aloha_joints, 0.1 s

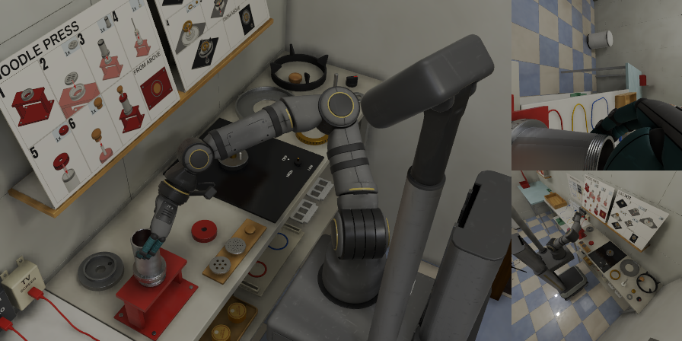R joints -122 -55 -84 114 -29 38 -84, 446 213 218, 51 22 -83, -40 92 0, 48, tips 13 8 104, 18 68 105, 3 69 105. Torso joints 535. Base. Camera -151 801 1186, 36 -63 -69, -87 -49 0
[-2.133, -0.962, -1.465, 1.987, -0.508, 0.662, -1.473, 0.60, 0.013, 0.008, 0.104, 0.018, 0.068, 0.105, 0.003, 0.069, 0.105, 0.535, 0.000, 0.000, 0.000]

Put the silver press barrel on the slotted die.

[-2.134, -0.974, -1.476, 1.992, -0.510, 0.653, -1.480, 0.41, 0.012, 0.034, 0.100, 0.017, 0.051, 0.102, 0.003, 0.059, 0.103, 0.535, 0.000, 0.000, 0.000]
